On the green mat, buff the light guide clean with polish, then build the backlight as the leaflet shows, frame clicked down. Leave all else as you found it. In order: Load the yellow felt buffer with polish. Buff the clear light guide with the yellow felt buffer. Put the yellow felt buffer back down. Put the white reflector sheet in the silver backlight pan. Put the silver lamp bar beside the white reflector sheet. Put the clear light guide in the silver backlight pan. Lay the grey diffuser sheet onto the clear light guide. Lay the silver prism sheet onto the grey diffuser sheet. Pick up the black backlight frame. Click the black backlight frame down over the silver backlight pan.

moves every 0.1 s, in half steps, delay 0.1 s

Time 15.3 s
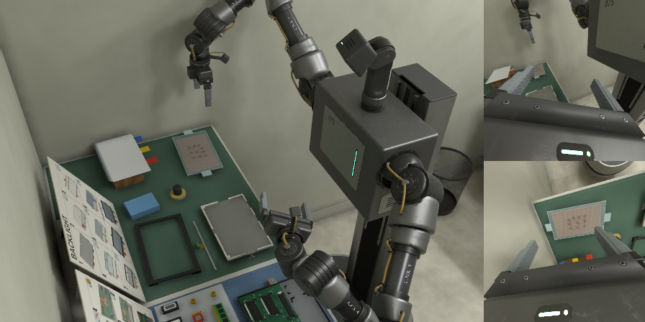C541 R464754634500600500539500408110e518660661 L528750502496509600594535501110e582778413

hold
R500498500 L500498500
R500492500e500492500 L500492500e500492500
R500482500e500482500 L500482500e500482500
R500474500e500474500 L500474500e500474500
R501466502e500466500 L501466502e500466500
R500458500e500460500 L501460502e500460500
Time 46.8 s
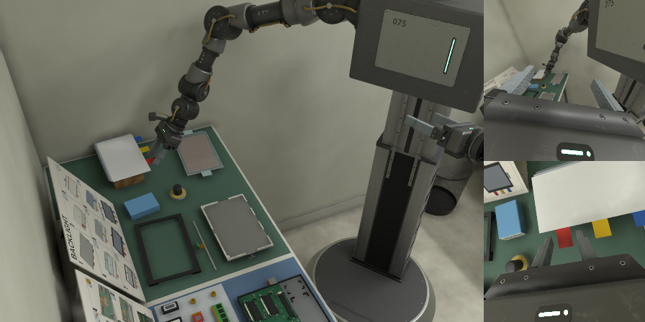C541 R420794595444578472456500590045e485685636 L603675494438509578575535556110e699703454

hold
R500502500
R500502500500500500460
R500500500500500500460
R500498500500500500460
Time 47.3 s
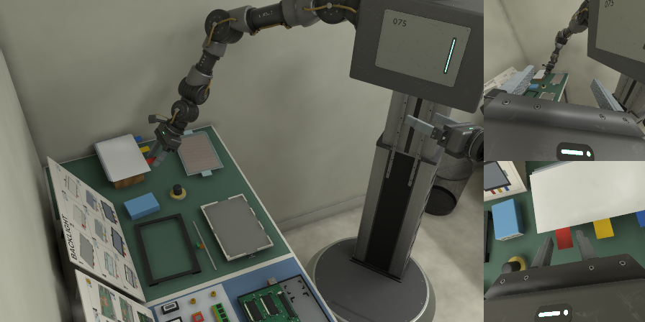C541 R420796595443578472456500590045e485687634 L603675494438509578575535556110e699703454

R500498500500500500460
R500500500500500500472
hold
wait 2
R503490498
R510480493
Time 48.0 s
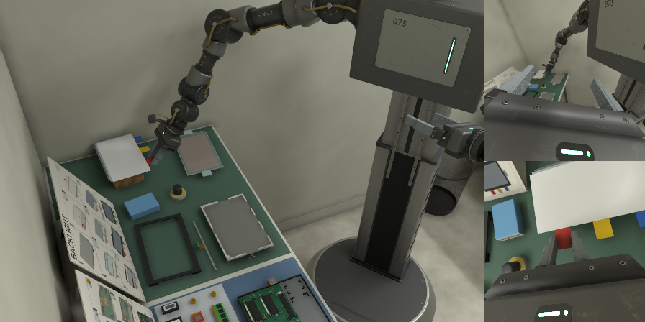C541 R420795595443578472456500590027e485687634 L603675494438509578575535556110e699703454

R528470481
R548464467
R567462453498502501500
R580460443
R586466438
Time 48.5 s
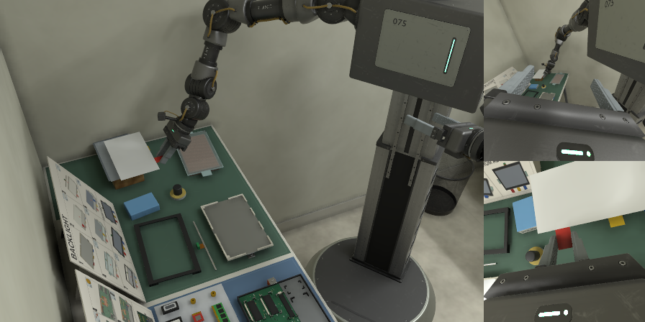C541 R431787587443577472457500590027e484680638 L603675495438509578575535556110e699703454

R588474437
R588484437498502501500e496510485
R589490436
R590498433
R593504433
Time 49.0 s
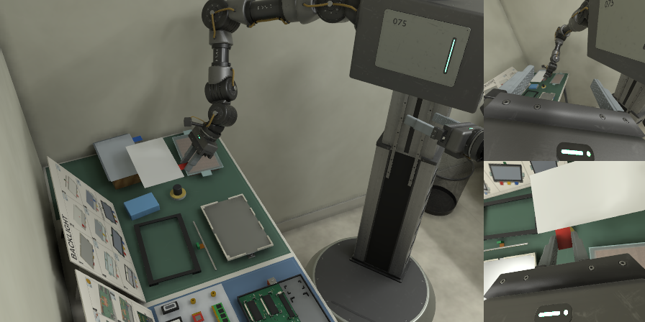C541 R454781570442577472457500591027e483679636 L603675494438509578575535556110e699703454

R591508435501502502500
R591510435
R591512435498502501500
R592512436
R589514436
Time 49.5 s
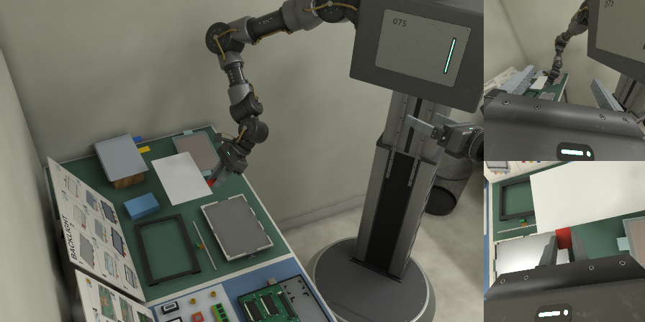C541 R478784552441576473459500591027e486695627 L603675494438509578575535556110e699703454

R591518435500502503500
R591524435
R584526435
R582532436
R584536442500502500500
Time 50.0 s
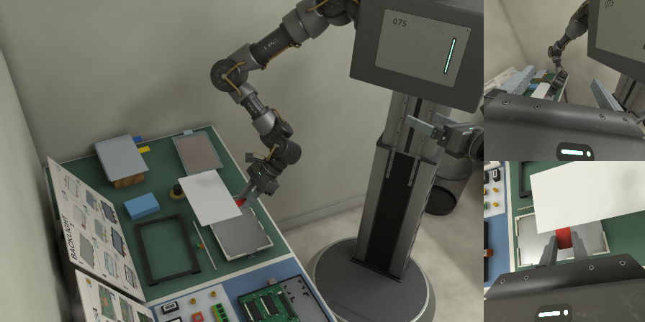C541 R501790535440575473459500591027e489709598 L603675494438509578575535556110e699703454

R579536449
R570536453498502501500
R554534465
R540532473
R522526486
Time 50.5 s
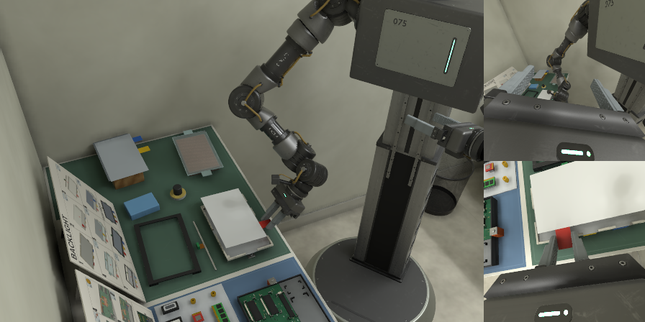C541 R518799522439574474461500592027e502720578 L603675494438509578575535556110e699703454

R508518497
R501510502500500500500
R500506500
hold
hold
